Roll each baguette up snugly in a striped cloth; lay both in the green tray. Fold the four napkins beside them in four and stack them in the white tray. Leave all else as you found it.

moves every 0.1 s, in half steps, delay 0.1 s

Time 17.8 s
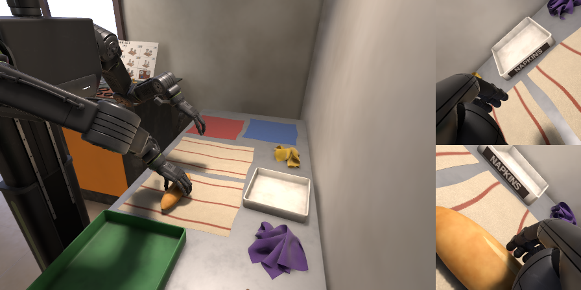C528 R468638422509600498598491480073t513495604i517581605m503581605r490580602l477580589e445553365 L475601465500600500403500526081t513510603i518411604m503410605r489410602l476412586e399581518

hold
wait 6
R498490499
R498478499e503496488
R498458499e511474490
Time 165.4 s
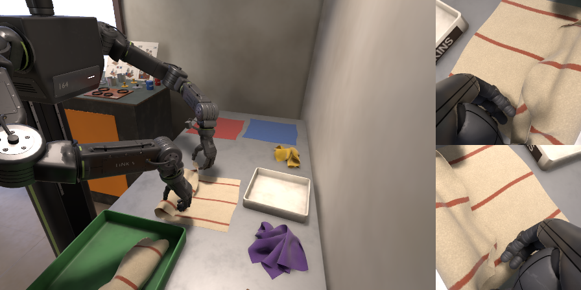C528 R468626395454588513589545511033t513516605i518561605m503562605r490562602l477564592e406560347 L484626449450586514436453560033t513484604i518438605m503438605r489438602l477436591e453563521

R478476538489516468500 L500476532486522485500
R477476540487516467500 L500476532486522485500
R476476541487518467500 L500476532486524485500
R477476540486518469500e494516506 L500476532486522485500
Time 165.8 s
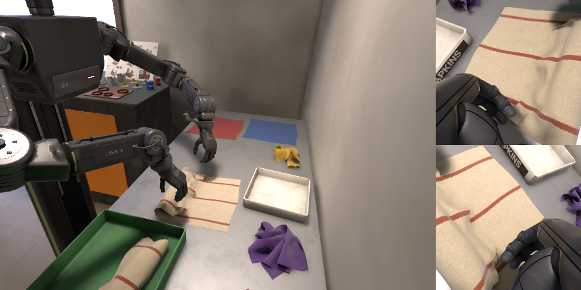C528 R466622401471595510596529500033t513516605i518561605m503562605r490562602l477564592e402561344 L485622454460591513440464571033t513484604i518438605m503438605r489438602l477436591e451561529

R477476540486516469500e498518511 L500478532486522485500
R480478537488514470500e499518513 L501480531487520487500
R482482531490512473500 L500482528488518488500
R486486524493510480500 L499484521492514490500
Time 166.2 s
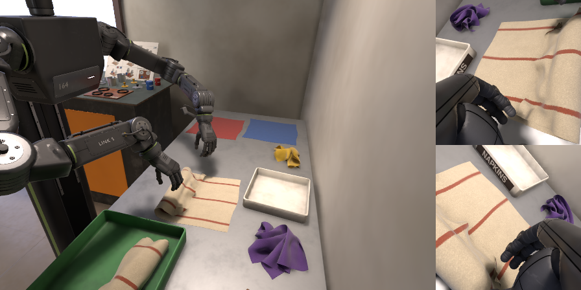C528 R463619407490599504599510489033t513516605i518561605m503562605r490562602l477564592e400564346 L485619459470595509447475581033t513484604i518438605m503438605r489438602l477436591e448559537

R488490516494508487500 L497490512494510494500
R492494509497504494500 L499494506
L497496501498502499500
hold
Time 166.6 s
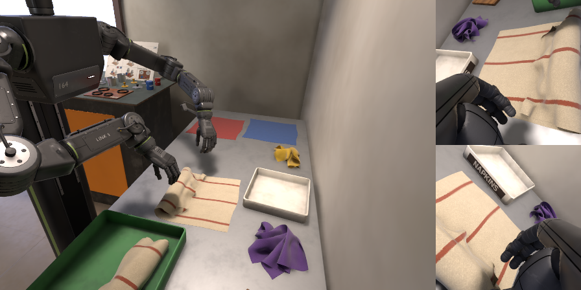C528 R461617410500600500599500484033t513516605i518561605m503562605r490562602l477564592e400566348 L486617462475596507452481585033t513484604i518438605m503438605r489438602l477436591e446557540

hold
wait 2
R498500499t507494500i500507500m500506500r500507500l500505500
Rt507484500i500509500m500509501r500509501l502506499
Rt506485500i500509500m501509501r500509501l502508499
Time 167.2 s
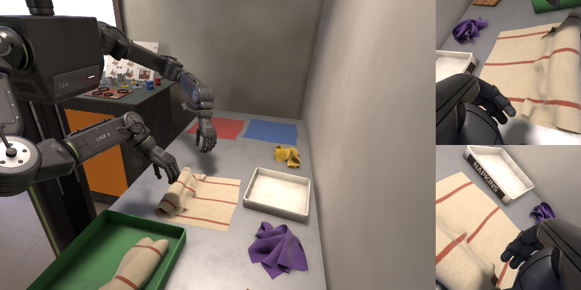C528 R461617411500600500599500484036t514515605i518563605m503564605r490564602l477565592e400566348 L486617462475597507452481586033t513484604i518438605m503438605r489438602l477436591e446557541

Rt506483499i500509500m501509501r500509500l500508498
Rt506485497i501509499m501509500r499509500l497507498
Rt506485496i501509499m500509500r499509499l497507498
Rt506486495i501509499m500509500r499509499l497507498
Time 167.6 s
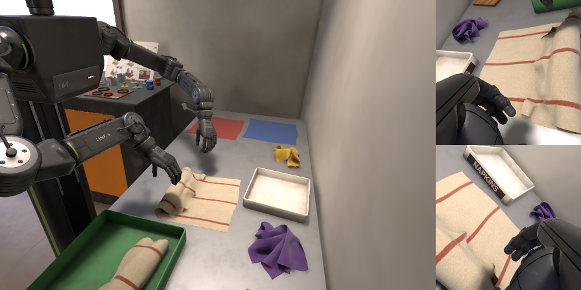C528 R461617410500600500599500484069t523494604i518575605m504576606r489576603l477575590e400566348 L486617462475597507452481586033t513484604i518438605m503438605r489438602l477436591e446557541

Rt505488495i501509498m500509499r499509498l498507497
Rt507490494i501509498m500509499r499509498l498507497
Rt508493494i501509497m500509498r499509498l498507497
Rt508493494i501509497m500509498r500509497l498507496
